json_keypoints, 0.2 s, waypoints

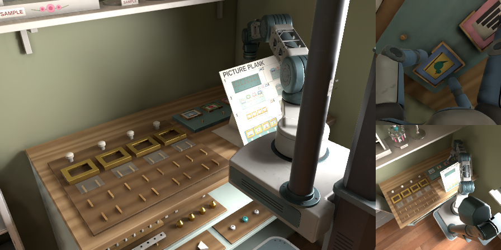R 625 -382 44, 0 0 -100, 100 0 0, 58, tips 0 -38 157, 118 0 143, 0 39 157, -118 0 143. Base. Camera -375 694 645, 72 -51 -48, -59 -80 -4
{"arm": {"points": [625.3, -382.0, 163.7, 585.8, -381.7, 43.9, 663.8, -381.6, 43.6], "thumb": [0.0, -38.5, 157.4], "index": [118.5, 0.0, 143.1], "middle": [0.0, 38.6, 157.4], "ring": [-118.1, 0.0, 143.1]}, "base": [0.0, 0.0, 0.000]}

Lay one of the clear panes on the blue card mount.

{"arm": {"points": [622.1, -360.8, 183.3, 582.4, -360.5, 63.5, 660.7, -360.4, 63.1], "thumb": [0.0, -38.2, 157.3], "index": [122.8, 0.0, 139.6], "middle": [0.0, 38.7, 157.3], "ring": [-123.1, 0.0, 139.1]}}
